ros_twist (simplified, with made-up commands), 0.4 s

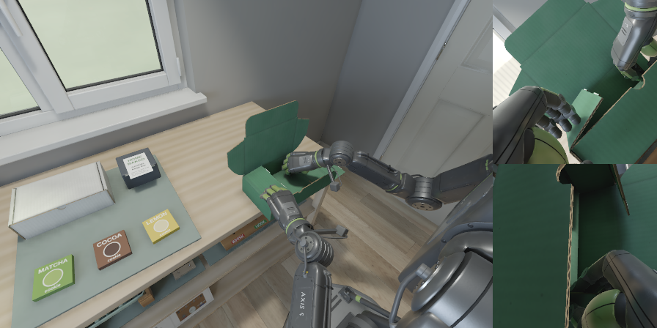R 523 -79 798, 45 -27 -85, 56 82 3, 0, tips 15 44 120, 19 56 124, 5 55 123, -12 54 120, -27 59 109. L 414 116 857, 58 -12 -80, -74 32 -59, 46, tips 15 -17 124, 21 -79 125, 4 -77 125, -12 -74 122, -27 -78 110. Base. Camera 132 454 1425, 58 -45 -68, -60 -80 2

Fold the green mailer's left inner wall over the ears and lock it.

right_twist: {linear: {x: 0.000, y: 0.000, z: 0.000}, angular: {x: 0.00, y: 0.00, z: 0.00}}
right_gripper: {position: 0.000}
right_thumb: {thumb_x: 0.000, thumb_y: 0.000, thumb_z: 0.000}
right_index: {index_x: 0.000, index_y: 0.000, index_z: 0.000}
right_middle: {middle_x: 0.000, middle_y: 0.000, middle_z: 0.000}
right_ring: {ring_x: 0.000, ring_y: 0.000, ring_z: 0.000}
right_little: {little_x: 0.000, little_y: 0.000, little_z: 0.000}
left_twist: {linear: {x: 0.003, y: 0.005, z: 0.002}, angular: {x: 0.15, y: 0.17, z: -0.39}}
left_gripper: {position: 0.056}
left_thumb: {thumb_x: 0.000, thumb_y: 0.000, thumb_z: 0.000}
left_index: {index_x: -0.002, index_y: -0.008, index_z: 0.001}
left_middle: {middle_x: 0.000, middle_y: 0.005, middle_z: 0.001}
left_ring: {ring_x: 0.000, ring_y: -0.008, ring_z: 0.000}
left_little: {little_x: 0.000, little_y: 0.000, little_z: 0.000}
cmd_vel: {linear: {x: 0.000, y: 0.000}, angular: {z: 0.000}}
